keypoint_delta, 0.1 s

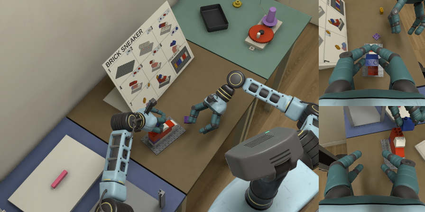R 122 1337 811, -63 57 -53, -65 0 76, 44, tips 19 -30 131, 19 30 131, -19 30 131, -19 -30 131. L -25 1303 822, 50 70 51, 70 2 -72, 0, tips 19 5 131, 19 -8 131, -19 -21 131, -19 23 131. Base. Camera 1446, -2 83 56, 100 2 0

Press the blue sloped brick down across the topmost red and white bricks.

R500500500497500503503500496t500500500i500500500m500500500r500500500 L500501500502499499503500499t500498499i500504498m500505499r500495499 B500500500
